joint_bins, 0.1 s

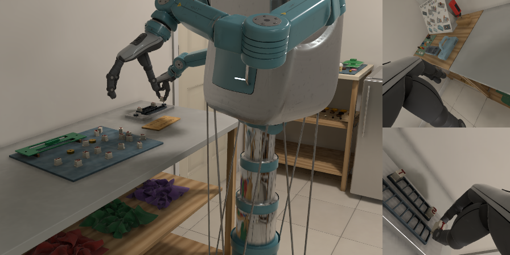R joints -47 19 62 80 39 -30 4, -45 -739 918, -11 -20 -97, 45 -89 13, 6, tips 16 31 124, 16 59 125, 6 45 63. L joints 75 24 -74 111 41 -97 77, 469 56 1169, 0 0 -100, -100 0 0, 96, tips 15 12 123, 21 -106 124, 4 -106 125. Torso joints 479. Base. Camera 915 1009 1406, -51 -80 -31, -84 54 0

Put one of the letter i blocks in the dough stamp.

131 126 126 123 128 140 125 0 128 128 128 128 128 128 128 128 128 128 128 128 128 128 128 128 255 128 128 128 128 128 128 128 128 128 128 128 128 128
